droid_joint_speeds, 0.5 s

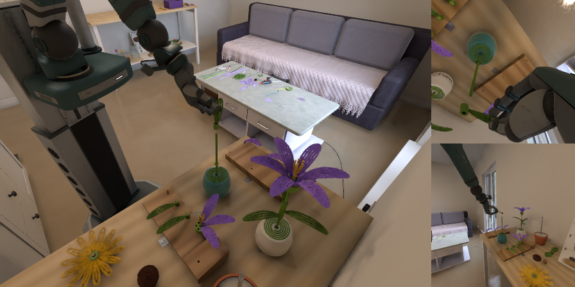R joints -7 15 131 -9 -153, 588 36 1126, 96 -15 -22, -16 34 -93, 0, tips 16 39 124, 24 52 125, 6 54 125. Torso joints 757. Base. Camera 823 -403 1443, -35 66 -66, 88 47 -1

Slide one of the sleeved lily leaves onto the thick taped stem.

[-0.02, 0.05, -0.14, 0.22, 0.26, 0.99, 0.000, 0.000, 0.000, 0.000, 0.000, 0.000, 0.000, 0.000, 0.000, 0.000, 0.000, 0.000, 0.000]
